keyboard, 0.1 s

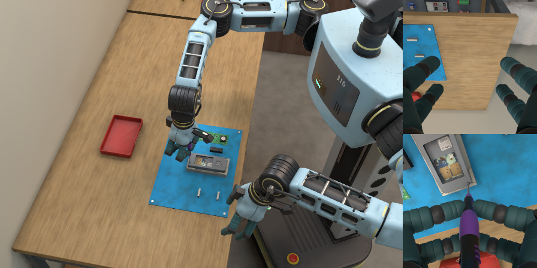R -50 1057 764, -2 100 -1, -50 -2 -87, 3, tips 19 -10 108, 19 9 108, -19 5 106, -19 -5 106. L 80 962 500, -35 94 7, -18 0 -98, 65, tips 19 41 131, 19 -41 131, -19 -41 131, -19 41 131. Base. Camera 1135, 0 79 62, 100 0 0

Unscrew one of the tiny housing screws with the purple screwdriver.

R> d3 r1 w2 e10 x3
